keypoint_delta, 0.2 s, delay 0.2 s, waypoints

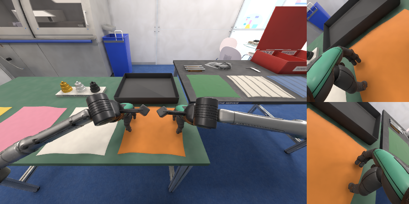R 106 375 276, -5 100 2, 4 -2 100, 52, tips 15 13 124, 24 80 125, 7 80 125, -10 40 66, -22 39 60. L -99 371 284, 5 100 1, -3 1 -100, 52, tips 15 -13 124, 24 -80 125, 6 -80 125, -10 -40 66, -21 -39 60. Base. Head 0 28. Camera 394, 0 66 75, 100 0 0

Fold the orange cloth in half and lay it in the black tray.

R500504499500500505500500496t500500500i500500500r500501499l500500500 L500504499500500496500500505t500500500i500500500m500500500r500500500l500500500 B500500500
